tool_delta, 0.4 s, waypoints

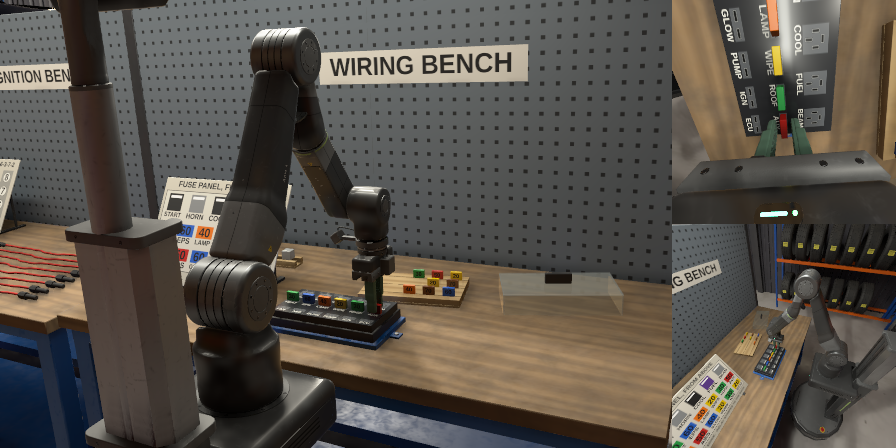R 49 588 1419, 0 100 0, 47 0 88, 20. Base. Camera 659, -2 27 96, 100 6 0

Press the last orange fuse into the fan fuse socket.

R500539467500500500500 B500500500
